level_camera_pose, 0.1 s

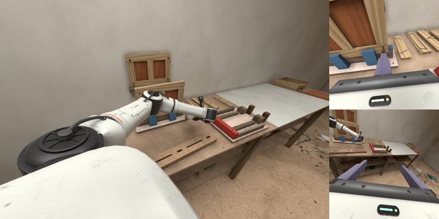R 438 121 -204, 18 38 91, 98 -18 -12, 128. L 136 441 654, -34 47 81, 92 0 39, 0. Base. Head 57 33. Camera 541, 0 55 84, 100 0 0
R610530199518538591598482488128 L534610413466547581592500539000 B500500500 E500500

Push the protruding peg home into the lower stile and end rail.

L533610415466547581592501539000
